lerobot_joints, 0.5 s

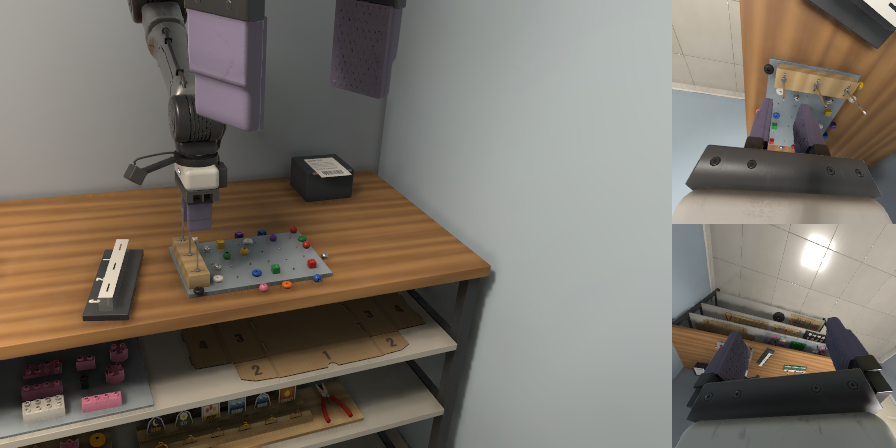R joints 76 21 -70 72 -107 99 -133, 632 -125 528, 0 0 -100, 0 -100 0, 94. L joints -42 25 -17 116 6 -69 89, 95 253 136, 0 0 -100, -88 47 0, 28. Torso joints 655. Base. Camera 855 -385 610, -54 73 -43, 78 62 8
{"right_j1.pos": 76.1, "right_j2.pos": 21.2, "right_j3.pos": -70.4, "right_j4.pos": 72.2, "right_j5.pos": -106.9, "right_j6.pos": 99.4, "right_j7.pos": -132.6, "right_grip.pos": 100, "left_j1.pos": -41.7, "left_j2.pos": 24.8, "left_j3.pos": -17.2, "left_j4.pos": 115.6, "left_j5.pos": 6.4, "left_j6.pos": -68.5, "left_j7.pos": 89.2, "left_grip.pos": 30, "t1.pos": 655.0, "forward.pos": 0.0, "left.pos": 0.0, "turn_left.pos": 0.0}

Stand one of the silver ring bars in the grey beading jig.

{"right_j1.pos": 76.1, "right_j2.pos": 21.2, "right_j3.pos": -70.5, "right_j4.pos": 72.2, "right_j5.pos": -106.9, "right_j6.pos": 99.4, "right_j7.pos": -132.6, "right_grip.pos": 100, "left_j1.pos": -37.2, "left_j2.pos": 22.5, "left_j3.pos": -19.3, "left_j4.pos": 103.7, "left_j5.pos": 5.5, "left_j6.pos": -61.7, "left_j7.pos": 88.9, "left_grip.pos": 30, "t1.pos": 655.5, "forward.pos": 0.0, "left.pos": -0.1, "turn_left.pos": 0.0}
